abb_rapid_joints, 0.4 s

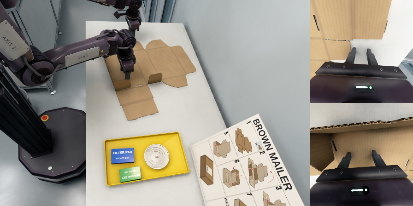R joints 5 -5 -27 75 14 -80 13, 436 -40 865, 1 0 -100, -2 100 0, 65. L joints 23 0 1 54 3 -76 -5, 553 233 862, 0 0 -100, 2 100 0, 34. Torso joints 945. Base. Camera 242 -641 1589, 32 46 -83, 92 -35 16
T_ROB_R: MoveAbsJ [4.7,-4.9,-27.4,74.8,14.1,-80.1,12.6], vmax, fine, tool0;
T_ROB_R: g_MoveTo 64.6;
T_ROB_L: MoveAbsJ [22.6,-0.4,1.4,54.0,2.9,-76.3,-5.0], vmax, fine, tool0;
T_ROB_L: g_MoveTo 33.7;
Set_torso [945.2];
Set_base [0.0,0.0,0.0];

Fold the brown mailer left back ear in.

T_ROB_R: MoveAbsJ [5.4,-5.4,-26.7,71.7,13.7,-78.4,12.5], vmax, fine, tool0;
T_ROB_R: g_MoveTo 64.7;
T_ROB_L: MoveAbsJ [16.8,-1.3,1.1,60.7,2.3,-69.5,-5.4], vmax, fine, tool0;
Set_torso [943.8];
Set_base [-0.3,0.1,0.1];
